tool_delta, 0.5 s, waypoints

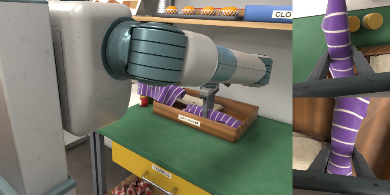R 336 499 1067, 9 99 11, -62 14 -77, 54. L 61 387 1214, 0 100 0, 62 0 78, 53. Base. Camera 529, 1 36 93, 100 -3 0

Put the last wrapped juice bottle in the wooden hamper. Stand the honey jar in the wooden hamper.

R501500501500500500492 L500500499500500500492 B500500500
